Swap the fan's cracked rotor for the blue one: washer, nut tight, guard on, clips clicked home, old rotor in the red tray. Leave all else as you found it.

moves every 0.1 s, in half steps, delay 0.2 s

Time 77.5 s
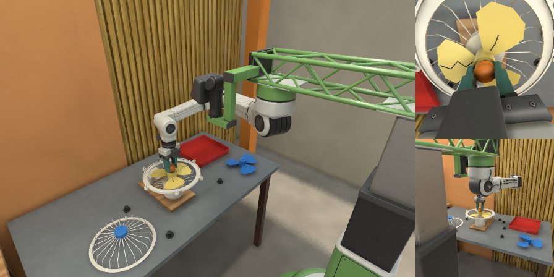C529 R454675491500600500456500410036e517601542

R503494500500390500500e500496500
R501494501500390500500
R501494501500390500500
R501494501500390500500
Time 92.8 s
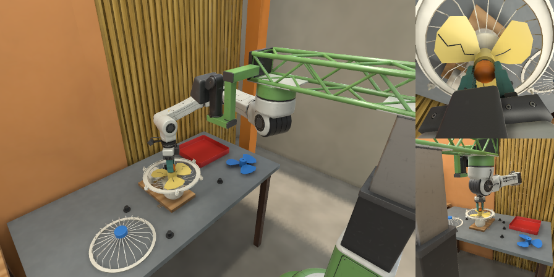C529 R454674491500600500522500402036e516596542

R503496503500388500500
R503496503501386501500
R503496503501386501500
R501496504500388500500
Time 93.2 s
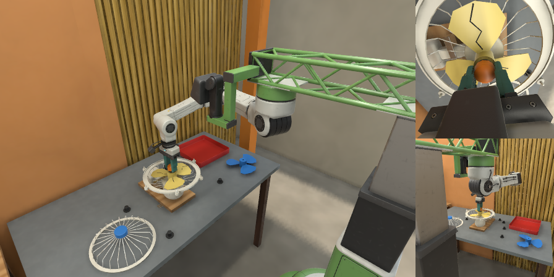C529 R454674490500600500586500450036e516596542

R500496503500388500500
R500496503501386501500
R500496503501386501500
R499496504499388501500
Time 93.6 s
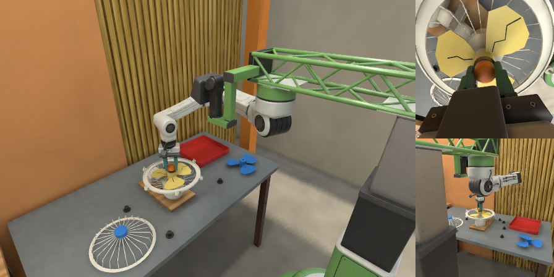C529 R454674490501600500596499529036e516595541

R499496504499388501500
R499496504500386503500
R499496504500386503500
R497496503499388501500e504504501
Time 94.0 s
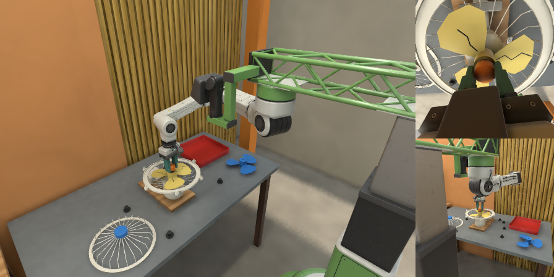C529 R455674491501600500544500590036e516595541

R499496501499408501500
R499496501501450501500
hold
hold
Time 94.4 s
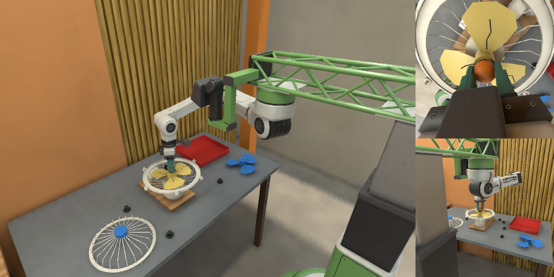C529 R454674491500600500483500598036e517595542

hold
R499468501
R504442507500504500500
R534454534500512500500
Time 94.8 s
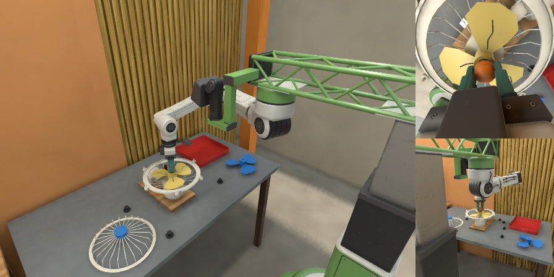C529 R454671491500600500482500598036e517594542

R565486562500522500500
R579506576500526500500
R581516578499528499500
R581520578499528499500
